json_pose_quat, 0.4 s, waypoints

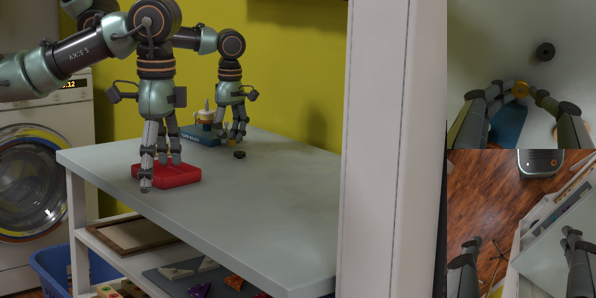R 518 -194 159, 0 0 -100, 0 100 0, 126, tips 0 -75 146, 12 74 147, -12 74 147. L 516 493 34, 0 0 -100, -50 -86 0, 20, tips 0 20 145, 12 -18 146, -12 -17 147. Base. Camera 816 -1286 503, -17 95 -27, 98 17 0
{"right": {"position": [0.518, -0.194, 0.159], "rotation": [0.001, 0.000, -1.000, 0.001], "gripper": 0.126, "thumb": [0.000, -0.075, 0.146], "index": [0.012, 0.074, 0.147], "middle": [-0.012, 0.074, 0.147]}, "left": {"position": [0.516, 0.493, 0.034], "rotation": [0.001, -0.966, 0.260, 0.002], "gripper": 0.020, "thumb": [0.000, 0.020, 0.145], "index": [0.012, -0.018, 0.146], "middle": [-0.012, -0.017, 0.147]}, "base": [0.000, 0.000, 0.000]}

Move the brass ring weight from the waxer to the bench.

{"right": {"position": [0.518, -0.194, 0.160], "rotation": [0.000, 0.000, -1.000, 0.000]}, "left": {"position": [0.516, 0.493, 0.018], "rotation": [0.002, -0.966, 0.259, 0.000], "gripper": 0.006, "thumb": [0.000, 0.006, 0.140], "index": [0.012, -0.009, 0.143], "middle": [-0.012, -0.005, 0.143]}, "base": [0.000, 0.000, -0.001]}
